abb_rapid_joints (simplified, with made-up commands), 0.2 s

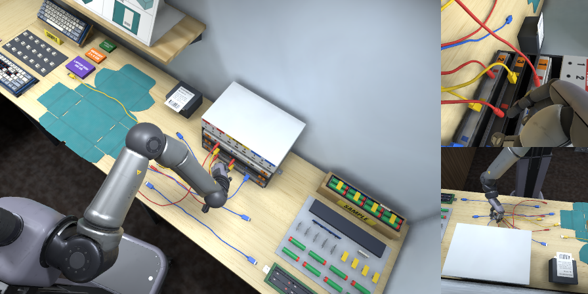R joints 113 0 -41 112 -45 68 -13, 483 -359 123, 46 -42 -78, 68 74 -1, 13, tips 13 21 104, 13 58 105, 5 36 62, -9 34 55. Torso joints 834. Base. Camera 81 -431 1130, 44 12 -89, 36 -93 5
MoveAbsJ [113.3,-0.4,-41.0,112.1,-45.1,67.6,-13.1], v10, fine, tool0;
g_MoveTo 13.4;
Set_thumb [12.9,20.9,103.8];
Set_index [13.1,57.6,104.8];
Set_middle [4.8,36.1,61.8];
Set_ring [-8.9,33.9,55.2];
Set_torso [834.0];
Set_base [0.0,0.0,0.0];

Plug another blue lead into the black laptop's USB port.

MoveAbsJ [112.4,3.0,-40.7,113.4,-40.2,64.1,-10.1], v200, fine, tool0;
g_MoveTo 4.3;
Set_thumb [13.0,22.6,103.6];
Set_index [12.9,55.8,104.4];
Set_middle [5.8,36.1,61.8];
Set_ring [-7.8,33.9,55.2];
Set_base [0.1,0.0,0.0];
